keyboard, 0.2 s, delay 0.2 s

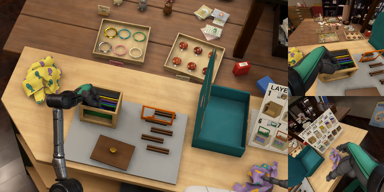R 575 1395 613, -39 65 65, 92 31 24, 96, tips 15 -12 123, 21 106 124, 4 106 125, -13 107 122, -28 104 102. L -40 1557 974, 60 79 -5, -10 0 -100, 0, tips 15 -38 125, 16 -54 126, 7 -44 67, -10 -42 59, -22 -40 54. Base. Camera 1694, 7 84 54, 100 -9 0

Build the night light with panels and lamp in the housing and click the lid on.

L> z2 thumb 0 4 0 index -1 -4 0 middle 0 0 1 little 0 0 1
